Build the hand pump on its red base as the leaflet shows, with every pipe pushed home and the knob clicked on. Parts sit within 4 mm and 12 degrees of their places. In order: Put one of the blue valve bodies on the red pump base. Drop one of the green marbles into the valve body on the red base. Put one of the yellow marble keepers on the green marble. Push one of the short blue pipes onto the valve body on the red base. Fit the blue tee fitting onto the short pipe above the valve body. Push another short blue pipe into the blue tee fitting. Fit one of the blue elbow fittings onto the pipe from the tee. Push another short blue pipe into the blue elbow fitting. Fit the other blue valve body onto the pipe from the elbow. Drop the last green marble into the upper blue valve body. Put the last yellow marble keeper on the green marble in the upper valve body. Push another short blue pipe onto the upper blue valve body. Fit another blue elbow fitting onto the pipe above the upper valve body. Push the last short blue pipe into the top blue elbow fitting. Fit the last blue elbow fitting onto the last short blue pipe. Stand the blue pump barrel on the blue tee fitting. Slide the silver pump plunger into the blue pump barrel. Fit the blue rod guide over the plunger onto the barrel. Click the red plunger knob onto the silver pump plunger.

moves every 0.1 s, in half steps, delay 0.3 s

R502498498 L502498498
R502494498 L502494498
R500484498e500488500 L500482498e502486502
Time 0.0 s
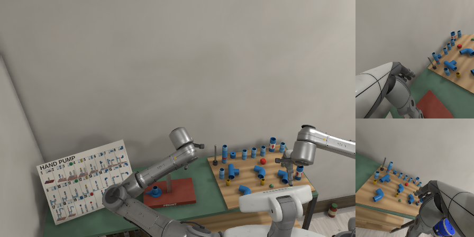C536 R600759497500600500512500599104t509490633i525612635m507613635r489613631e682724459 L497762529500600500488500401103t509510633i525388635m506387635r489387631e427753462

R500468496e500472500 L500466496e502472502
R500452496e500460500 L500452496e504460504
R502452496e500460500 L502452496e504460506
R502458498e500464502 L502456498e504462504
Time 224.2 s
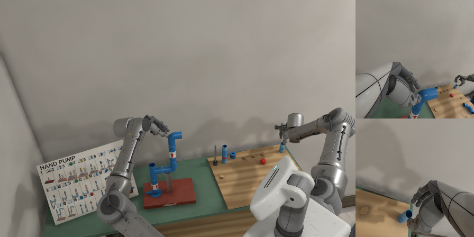C536 R630804603500600499512501599038t514524634i525578635m506578635r489544571e647704504 L472727533571570508511500401012t516463634i526436635m506435635r489456571e438713417

hold
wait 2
R498496496
R496496496
hold
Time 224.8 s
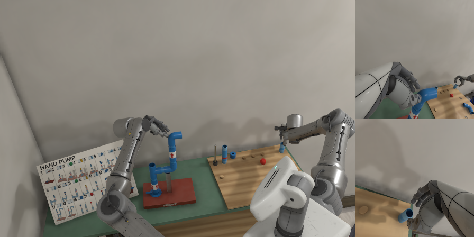C536 R630805603500600500513500599038t514524634i525578635m506578635r489544571e647705505 L472727533571570508511500401012t516463634i526436635m506435635r489456571e438713417

hold
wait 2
Re508520496
Re516530492
Re518534490
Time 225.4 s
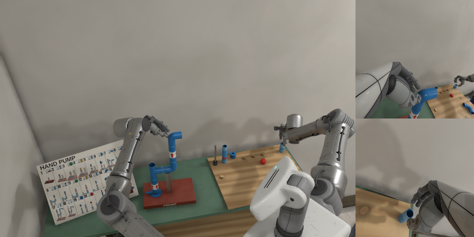C536 R630805603500600500513500599038t514524634i525578635m506578635r489544571e647705505 L472727533571570508511500401012t516463634i526436635m506435635r489456571e438713417

Re514532492
Re512532494
hold
hold
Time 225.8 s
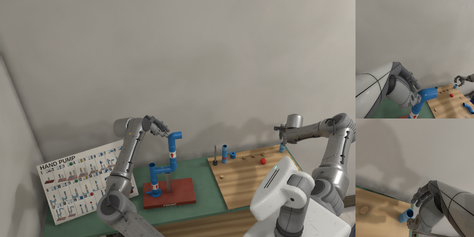C536 R630805603500600499513500599038t514524634i525578635m506578635r489544571e650709503 L472727533571570508511500401012t516463634i526436635m506435635r489456571e438713417

hold
hold
Re525576481 Le506500508
hold
Re516558486
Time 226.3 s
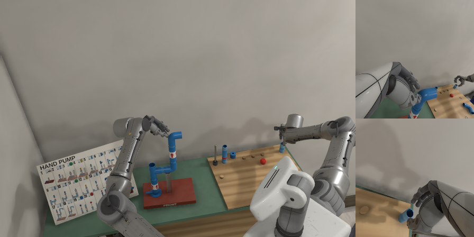C536 R630805603501600500513500599038t514524634i525578635m506578635r489544571e653712502 L472727533571570508511500401012t516463634i526436635m506435635r489456571e438713417

hold
hold
hold
R498510494
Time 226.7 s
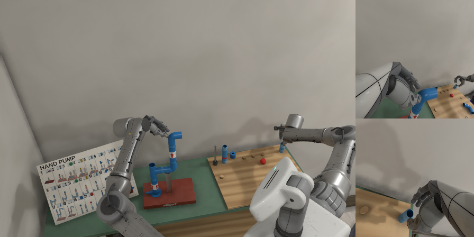C536 R630804603500600499513501599038t514524634i525578635m506578635r489544571e657722498 L473727533571570508511500401012t516463634i526436635m506435635r489456571e438713417

R500524494502498502500
R502532494
R500528496
R498518498
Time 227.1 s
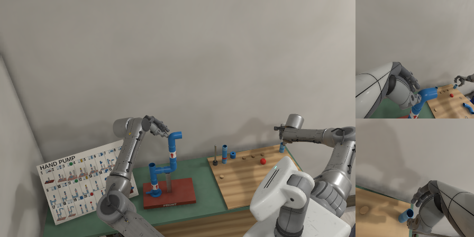C536 R630805602501600500513500599038t514524634i525578635m506578635r489544571e657722498 L472727533571570508511500401012t516463634i526436635m506435635r489456571e438713417

hold
R500500496
hold
hold
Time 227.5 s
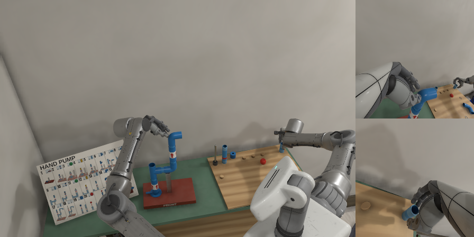C536 R630812602500600500512500599038t514524634i525578635m506578635r489544571e656726499 L473727533571570508511500401012t516463634i526436635m506435635r489456571e438713417

hold
Rt500503500i500497500m500496500
Rt501504500i500496500m500495500
Ri500496500m500495500
Rt500503500i500496500m500495500
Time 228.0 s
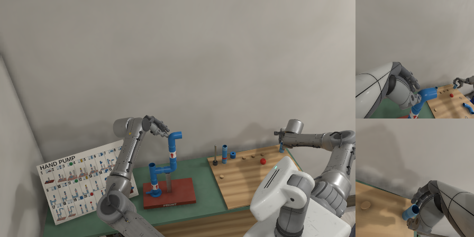C536 R630812602500600500512500599038t514524634i525578635m506578635r489544571e656727499 L472727533571570508511500401012t516463634i526436635m506435635r489456571e438713417

Rt500503500i500496500m500495500
Ri500496500m500495500
Rt500503500i500496500m500495500
Rt500503500i500496500m500495500
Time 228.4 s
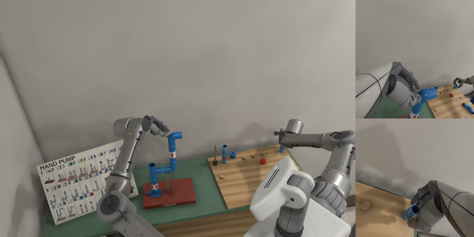C536 R630812602500600500512500599029t515528634i525574635m506573635r489544571e656727499 L472727533571570508511500401012t516463634i526436635m506435635r489456571e438713417

Ri500496500m500498499
Rt500498500i500496500m500500499
Rt500504500i500499500m500497499
Rt501513497i499496499m500493498r500500498
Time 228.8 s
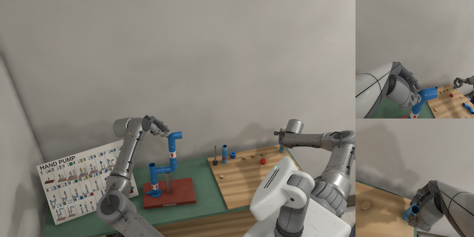C536 R630812602500600500512500599022t515530634i525569635m506568636r489544571e656727499 L472727533571570508511500401012t516463634i526436635m506435635r489456571e438713417

Rt502518495i499495498m500491497r500500497
Rt501516495i499493497r500500497
R500490496t501516495i499492497m500490496r500500497
R500478496t501515496r500500497
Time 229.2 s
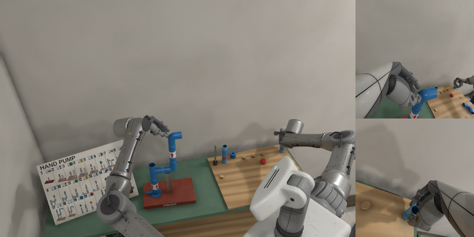C536 R630812602500600500512500599020t515531634i525567636m506567635r489544570e656727499 L472727533571570508511500401012t516463634i526436635m506435635r489456571e438713417

R500466496t501515496r500500497
R498462496t501516496r500500497 L504500494
R490456492502498504500t501516495i499493498r500501497 L506502494502498502500
R476448483502498508500t501516495r500501497 L506504496
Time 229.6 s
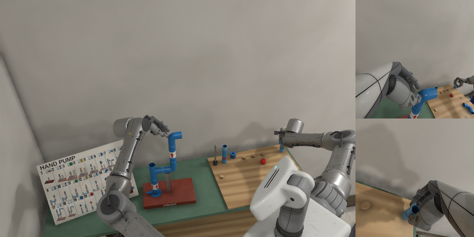C536 R630810602500600500512500599019t515532634i526567635m507566635r489544567e656726498 L472727533571570508511500401012t516463634i526436635m506435635r489456571e438713417

R461438473502496514500t501516495r500501497 L506504496
R443432462503494520500t502518495i498492498m499489496r500501498 L506502494500498500500
R429432454503492526500t502520494i498491497m499488495r500501498 L506502494
R423434450505490528500t502523493i498490497m499487495r500502499 L504502494502498502500
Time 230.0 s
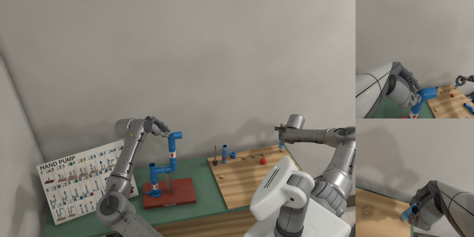C536 R627800600496600501511499599019t515531634i526567635m507566635r489545563e661718496 L474728533570571509512500401012t516463634i526436635m506435635r489456571e438713416

R421438450505490530500t502523493 L506504496502498502500
R419442450505488534500t502523493 L506504496
R417444448505488536500t502522493
R417446448505488536500t502522493m499487494
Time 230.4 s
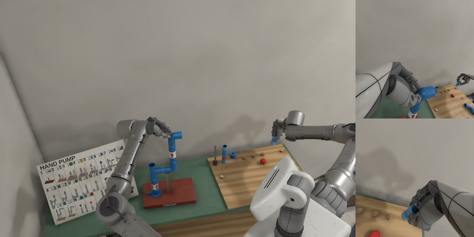C536 R613788593481598504506497600018t515532634i526567635m507566636r489546560e666711492 L475729533569571510513501401012t516463634i526436635m506435635r489456571e437714416

R417446448507488538500t502522493
R419450450507486540500t502522493
R421452450507486540500t502522493m500487494
R419454450505486538500t502522493
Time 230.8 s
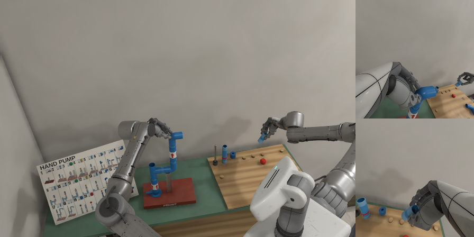C536 R593775582455589506499493600018t516532634i526567635m506566636r489547560e671705486 L475730533569572510514501401012t516463634i526436635m506435635r489456571e437714415

R419456450505488538500t502522493
R419456452507488540500t502522493 L500498496
R421458452507488540500t502522493
R421456452507488540500t502522493
